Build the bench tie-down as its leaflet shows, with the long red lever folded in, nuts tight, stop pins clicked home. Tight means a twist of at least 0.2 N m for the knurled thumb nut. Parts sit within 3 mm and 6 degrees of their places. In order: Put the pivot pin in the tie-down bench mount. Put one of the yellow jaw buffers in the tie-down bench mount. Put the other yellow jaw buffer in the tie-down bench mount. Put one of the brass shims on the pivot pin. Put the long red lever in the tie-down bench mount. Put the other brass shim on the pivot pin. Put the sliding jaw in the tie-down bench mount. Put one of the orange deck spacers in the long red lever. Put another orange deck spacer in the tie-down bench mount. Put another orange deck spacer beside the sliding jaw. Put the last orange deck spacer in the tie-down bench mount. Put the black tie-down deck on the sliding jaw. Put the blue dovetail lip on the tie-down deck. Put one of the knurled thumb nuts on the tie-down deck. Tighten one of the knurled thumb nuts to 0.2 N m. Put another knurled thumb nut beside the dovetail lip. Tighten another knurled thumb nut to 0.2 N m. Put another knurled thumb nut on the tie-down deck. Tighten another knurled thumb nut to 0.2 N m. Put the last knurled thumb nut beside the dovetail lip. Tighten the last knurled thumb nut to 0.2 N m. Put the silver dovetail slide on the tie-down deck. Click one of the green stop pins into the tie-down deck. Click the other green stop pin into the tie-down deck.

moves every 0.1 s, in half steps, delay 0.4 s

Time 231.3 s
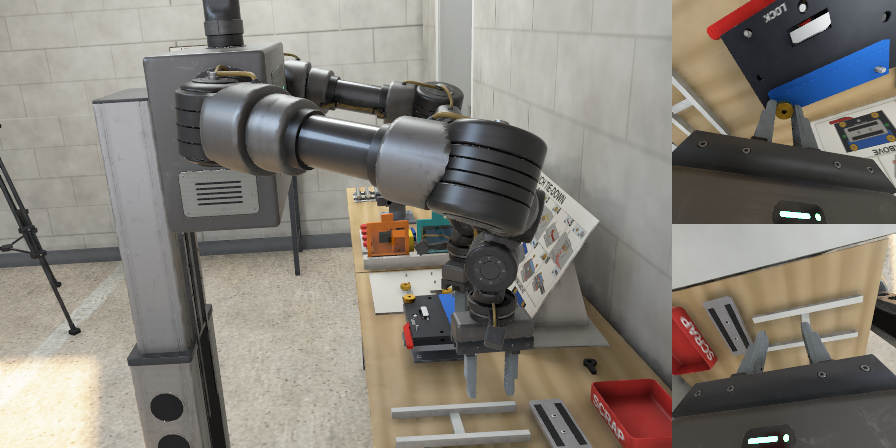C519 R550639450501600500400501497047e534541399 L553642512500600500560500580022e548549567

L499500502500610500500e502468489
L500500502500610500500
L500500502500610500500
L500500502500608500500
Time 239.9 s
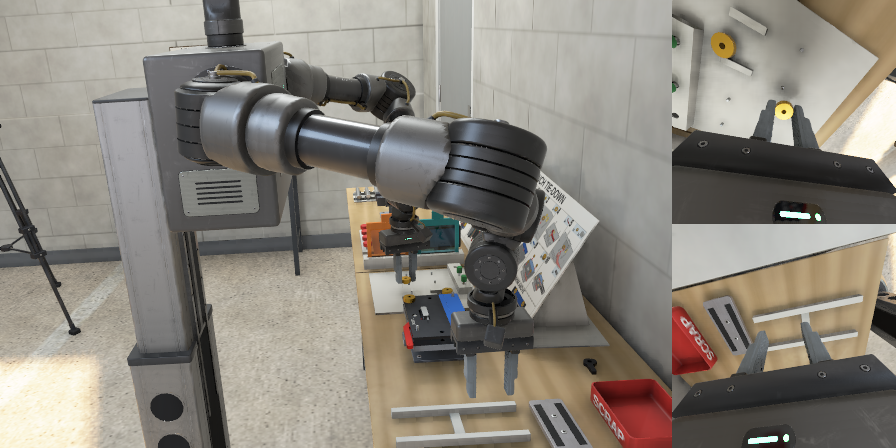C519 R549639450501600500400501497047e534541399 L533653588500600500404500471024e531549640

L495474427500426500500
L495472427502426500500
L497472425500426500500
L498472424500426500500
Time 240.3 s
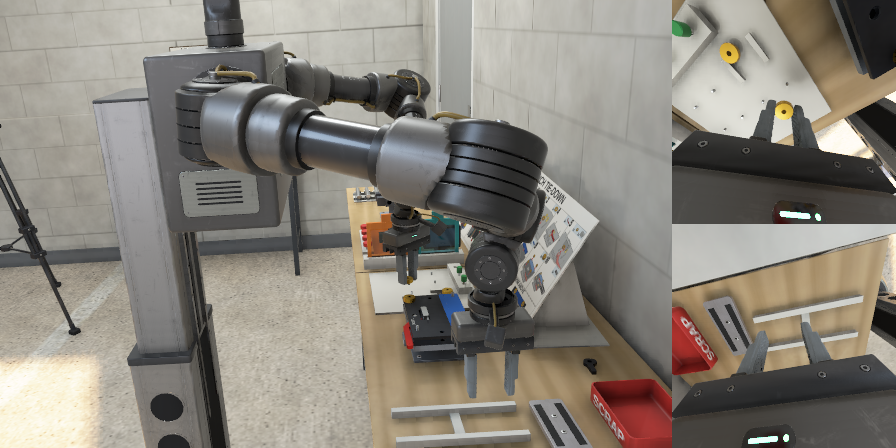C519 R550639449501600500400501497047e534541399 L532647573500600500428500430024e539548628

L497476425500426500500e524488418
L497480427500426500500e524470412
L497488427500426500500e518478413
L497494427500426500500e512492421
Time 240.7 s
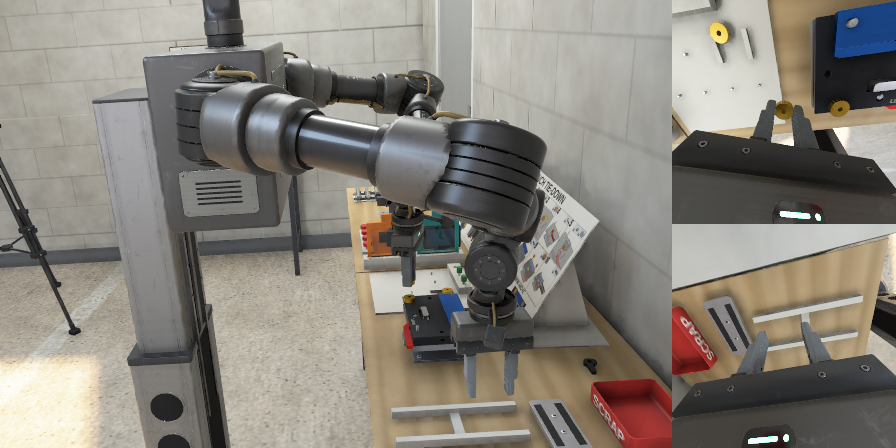C519 R550639450501600500400501497047e534541399 L532642559500600500472500404024e545547613

L497500425500426500500
L497500425500426500500e504498423
L497500427500426500500e502490421
L497502427500426500500e499494426
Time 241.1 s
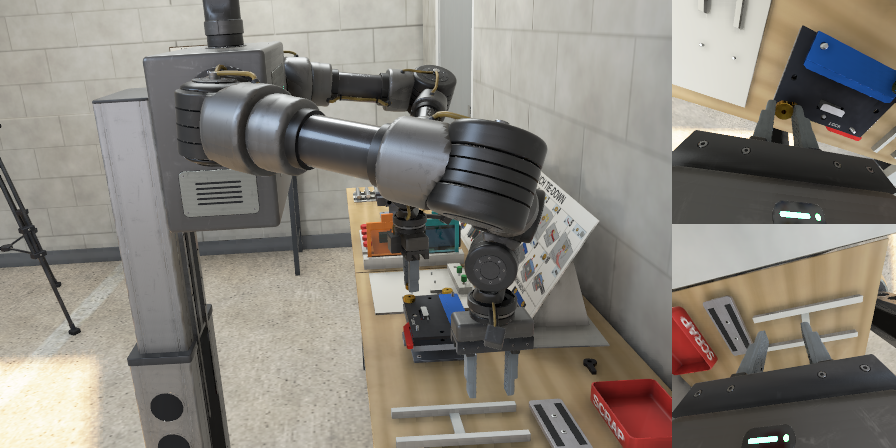C519 R550639450501600500400501497047e534541399 L531638544500600500522500403024e550543597

L497502427498428500500
L497502427498428500500e493502434
L497502437500436500500e491494434
L498502447500446500500e491494447
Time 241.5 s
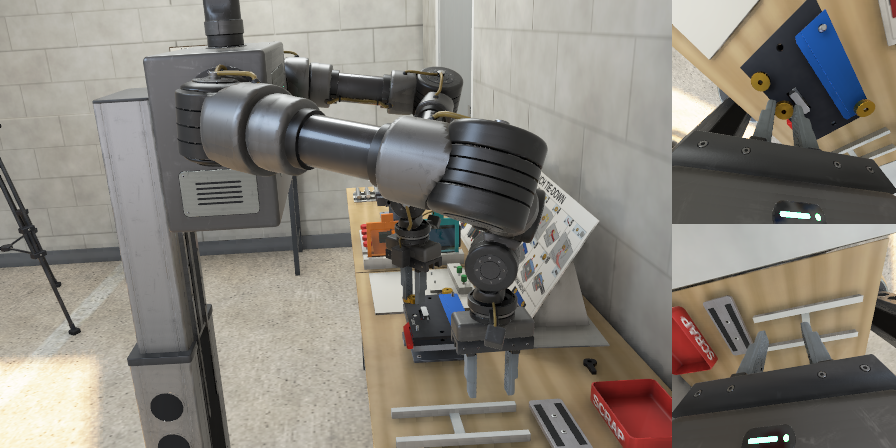C519 R550640450501600500400501497047e534541399 L531639529500600500567500426024e551543581

L498504467500468500500
L499508486500486500500
hold
hold
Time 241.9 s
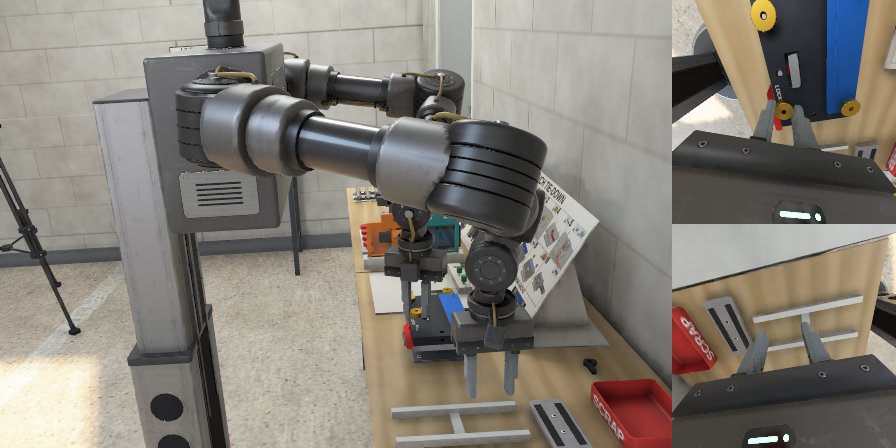C519 R550639450501600500400501497047e534541399 L530639515500600500593500465024e549543567

hold
hold
L500500498500498500500
L500500500
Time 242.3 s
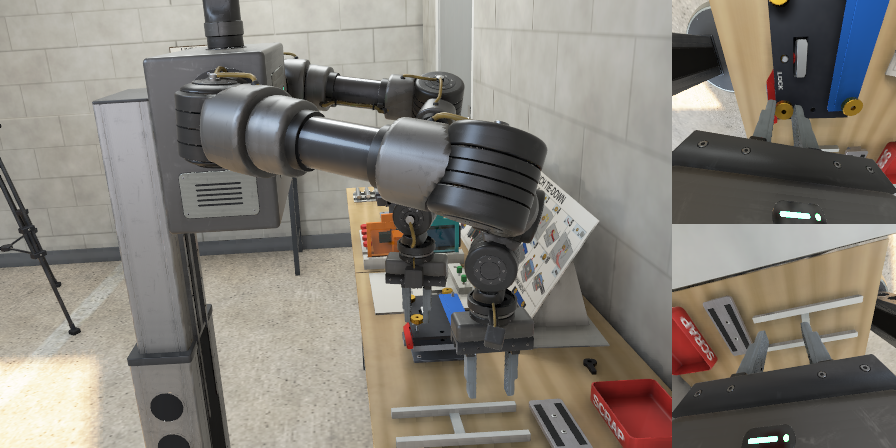C519 R550639450501600500400501497047e534541399 L530640512500600500597500475024e548544563

hold
hold
L500504500
L500508500
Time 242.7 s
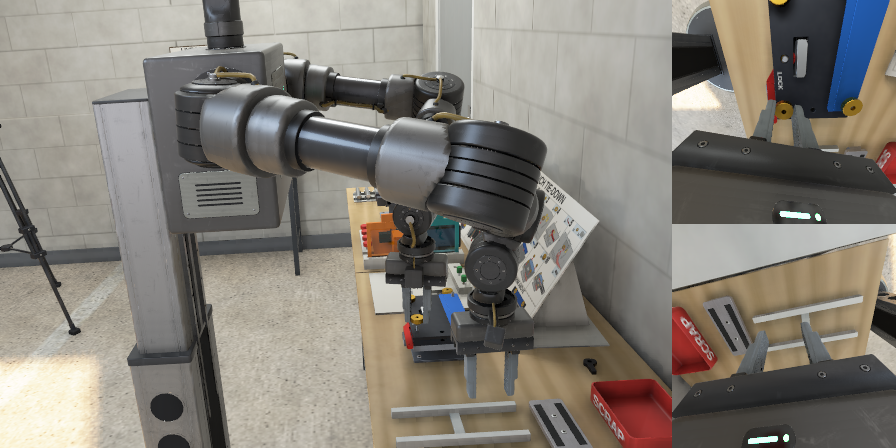C519 R549639449501600500400501497047e534541399 L530640512500600500597500475024e548544563

L498510500
L498508500
L500510500
L500508500
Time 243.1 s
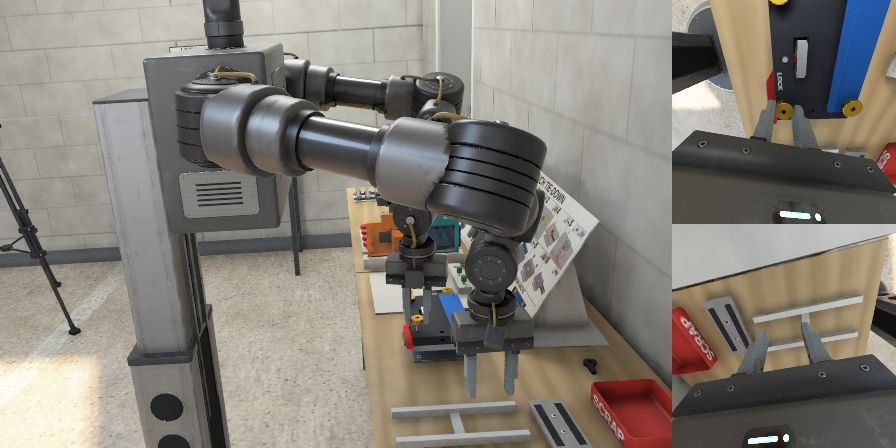C519 R549639450501600500400501497047e534541399 L530641512500600500597500475024e548544563

hold
L500500500
hold
hold
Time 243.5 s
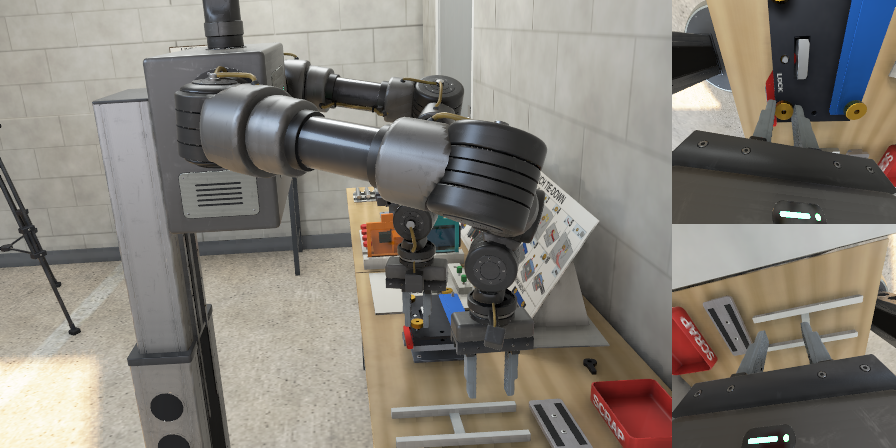C519 R549639450501600500400501497047e534541399 L530643512499600500597501475024e548546563

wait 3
L500500502500544498500
L500500502500586498500
L500502502500608498500
L500500502500610500500e501470485
L500500502500612500500
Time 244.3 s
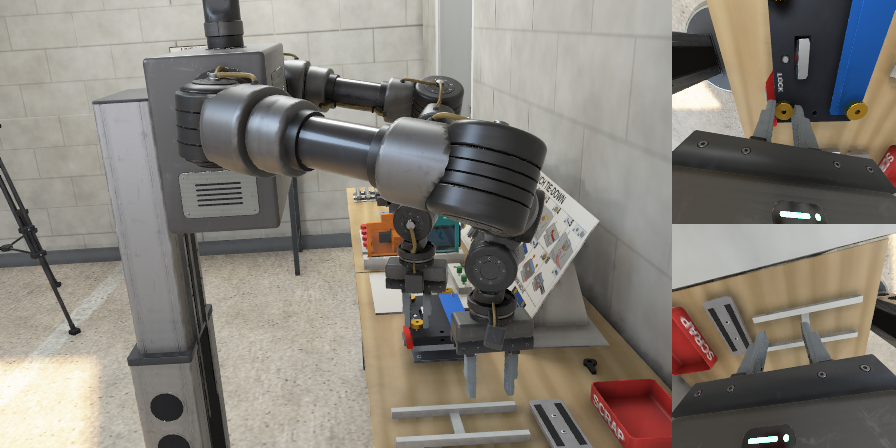C519 R549639450501600500400501497047e534541399 L530643512500600500596500473024e548546563

L500502500500612498500e498492492
L500500500500610498500
L500500500500612500500e500502502
L500500500500612500500e500504500
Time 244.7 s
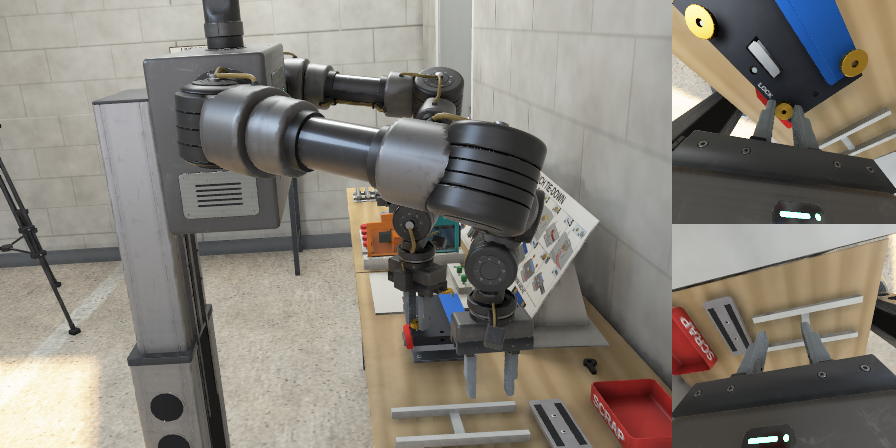C519 R549640450501600500400501497047e534541399 L530643512500600500553500415024e548542561

L500500500500612500500
L500500500500612500500e501502504
L500502500500610500500
L500500500500610500500e501506506
